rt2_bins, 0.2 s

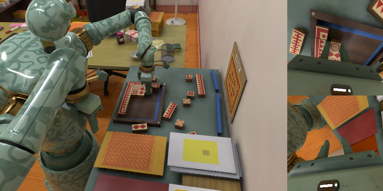R 337 -221 1041, 0 -1 -100, 94 -33 0, 39. L 443 182 840, 1 0 -100, 1 -100 0, 30. Base. Camera 593 -574 1511, -17 72 -68, 98 17 -6

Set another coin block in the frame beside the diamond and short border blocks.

0 128 128 128 128 128 128 164 127 128 127 128 128 128 151 128 128 128
